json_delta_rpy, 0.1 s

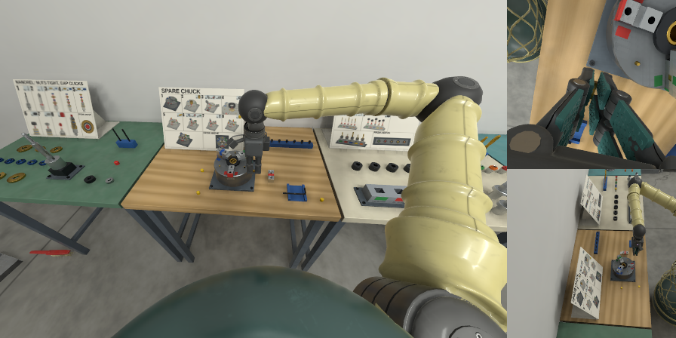R 554 -137 991, 1 0 -100, 95 -30 1, 7. Base. Head -15 45. Camera 128 -22 1426, 68 -18 -71, -26 -97 0

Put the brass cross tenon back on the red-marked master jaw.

{"arm": {"position": {"x": 11.6, "y": 16.3, "z": 3.2}, "rotation": {"roll": 0.0, "pitch": 0.3, "yaw": -0.2}, "grip": 0.00}}
